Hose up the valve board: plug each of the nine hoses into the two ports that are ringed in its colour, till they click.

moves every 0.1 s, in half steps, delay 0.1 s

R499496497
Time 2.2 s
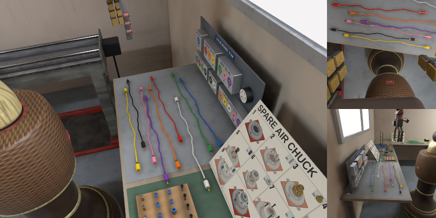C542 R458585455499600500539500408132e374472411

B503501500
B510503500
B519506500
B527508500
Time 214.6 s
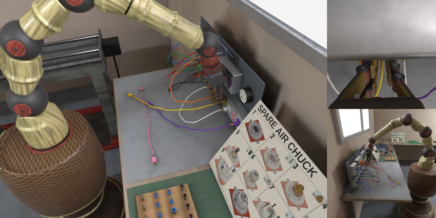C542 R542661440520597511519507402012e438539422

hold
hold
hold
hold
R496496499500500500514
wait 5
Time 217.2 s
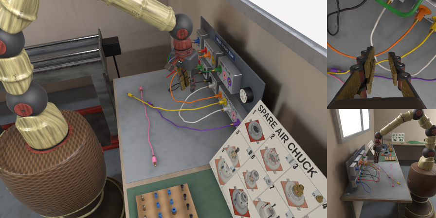C542 R510648453507598516577505436026e415526424

R446504527499462504500
R446506527499464502500
R448508528497464501500
R448506528497464501500
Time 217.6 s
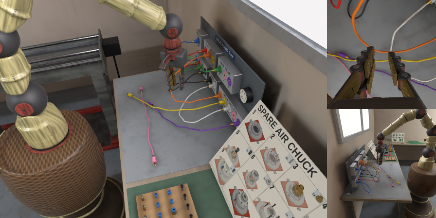C542 R499650459502599516592505460026e411524426

R448508528497464501500
R446510527497464501500
R446510525498464499500
R448510526498462499500
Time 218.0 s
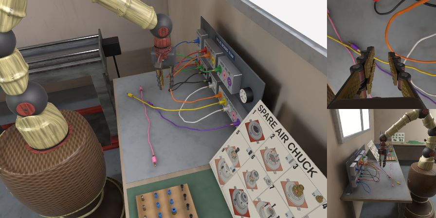C542 R487652465497599513599505486026e406524428

R448510526497462501500
R448512526497464501500
R448514526500464500500
R448512528500464500500
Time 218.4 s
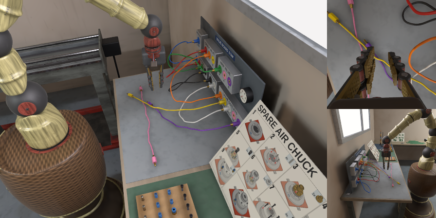C542 R476655471494599510599504514026e402523430

R448514526498464499500
R450514527498464499500
R450516527498464499500
R451516525498464499500
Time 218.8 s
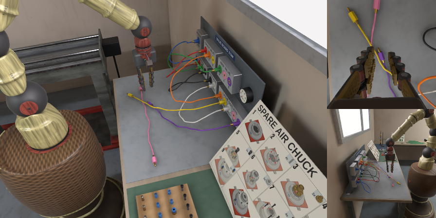C542 R465659477493599507591504541026e399523433

R451518525498464499500
R451520525500464500500
R453522526501464498500
R450526527501468498500
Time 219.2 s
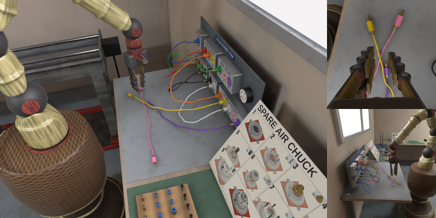C542 R456663482492600504579504561026e397523435

R453530526500476500500
R469528516500486500500
R485524505
R494512500
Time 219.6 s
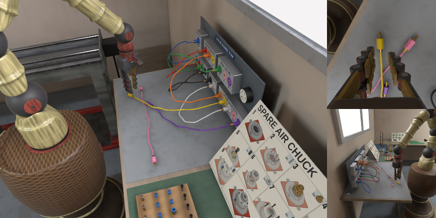C542 R447670487493600501566504575026e396525439

hold
hold
hold
hold
hold
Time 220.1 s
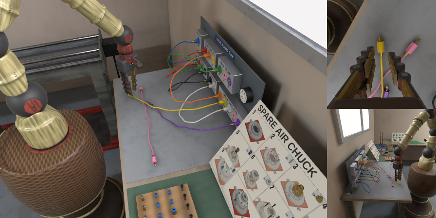C542 R446672488493600502566504575026e397526439

R499498496
R500498494
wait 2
R498498499500500500495
R498508499499500497500
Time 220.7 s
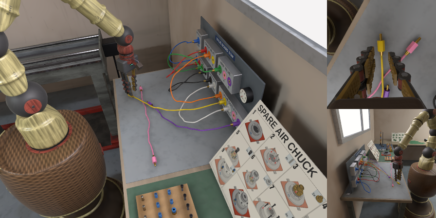C542 R446672487492600502566504575026e397526439

R496518499498500495500
R494528498497500497500
R496532499
R499524497
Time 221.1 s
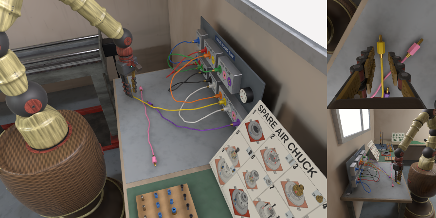C542 R445676487495600500566504575026e398527441

R499512497
R497504497
hold
hold
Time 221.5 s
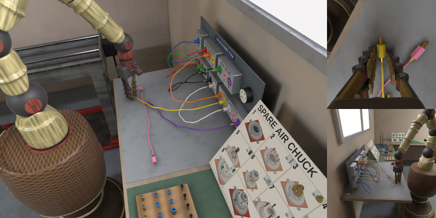C542 R445680487494600500566504575021e400529443

R500496500501500498478
hold
R499496497
hold
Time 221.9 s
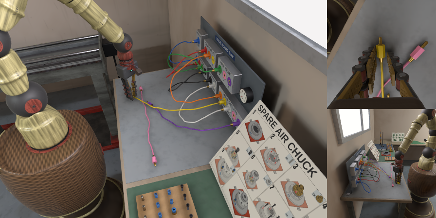C542 R445680487495600500566503575021e400529443

hold
R499498497
hold
hold
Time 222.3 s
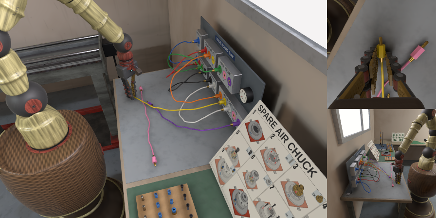C542 R445680487495600500566503575015e400529443

hold
hold
hold
hold
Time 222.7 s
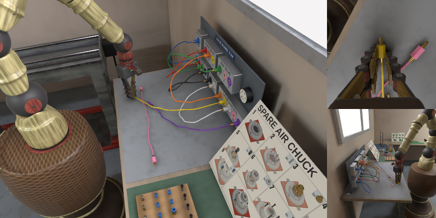C542 R445680487495600500566503575014e400529443

R499484497
R503466497
R513444494500508500500
R523432489500518500500
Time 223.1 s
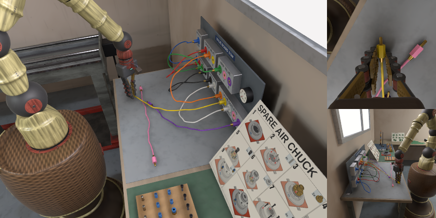C542 R446677487495600500566503575014e398527442

R528432487500528500500
R530440487502534501500
R532446488502538501500
R533446486500538500500
